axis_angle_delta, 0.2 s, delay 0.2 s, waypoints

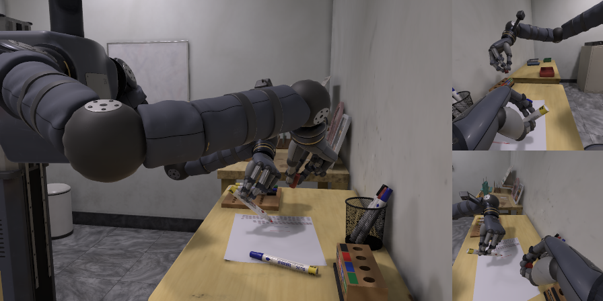R 556 -106 175, -30 36 -88, 66 75 8, 1, tips 15 38 125, 23 49 124, 6 59 126, -10 43 56, -22 42 51. L 457 34 94, -41 -46 -78, -40 87 -30, 10, tips 14 -32 124, 24 -56 125, 6 -56 125, -10 -43 56, -22 -41 51. Base. Camera 473 -866 354, -7 98 -16, 100 7 0

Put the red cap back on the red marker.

right position: 0.0 -0.1 0.0; rotation: -0.25 -0.39 0.89 0.2; gripper: 0.0; thumb: -0.2 1.2 -0.4; index: 0.0 0.0 0.0; middle: -0.1 -1.1 -0.6; ring: 0.0 -0.1 0.0; little: 0.0 0.0 0.0
left position: 1.1 -1.9 0.0; rotation: 0.14 -0.97 -0.21 27.4; gripper: 0.0; thumb: 0.0 -1.8 -0.6; index: -0.2 0.7 -0.2; middle: -0.1 0.9 -0.5; ring: 0.0 0.0 0.0; little: 0.1 0.1 0.1
base: 0.0 0.0 0.0
